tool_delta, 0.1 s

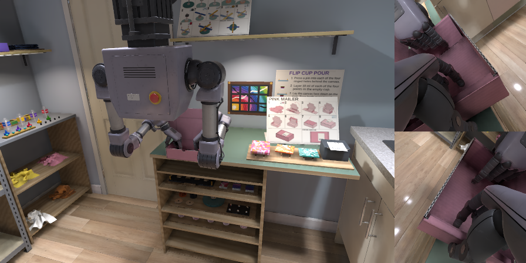R 10 596 1232, 21 97 -9, -90 23 37, 13, tips 15 25 123, 22 63 125, 5 44 69, -11 41 62, -27 39 56. L -159 608 1294, -6 100 2, -96 -7 28, 40, tips 15 -9 124, 24 -85 126, 5 -44 74, -11 -40 66, -27 -37 60. Base. Camera 1448, -1 36 93, 100 4 0

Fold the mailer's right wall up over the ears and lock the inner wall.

R501499501500500500487t502512498i499487496m500500499r500500499l500500500 L502501507497500500501t500499500i500499500m500500500r500500500l500500500 B500500500
